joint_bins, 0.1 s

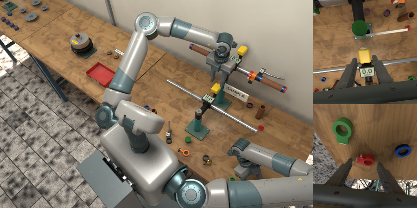R joints 100 45 -130 135 -105 94 8, 395 -369 27, -6 -53 -85, 99 -12 0, 72. L joints 124 19 -114 92 -59 79 71, 606 65 288, 1 0 -100, 13 -99 0, 44. Torso joints 713. Base. Camera -110 -372 1279, 34 47 -82, 73 -68 -9

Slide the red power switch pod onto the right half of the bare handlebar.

128 128 128 127 127 128 128 143 129 128 126 128 129 127 127 87 129 128 128 128
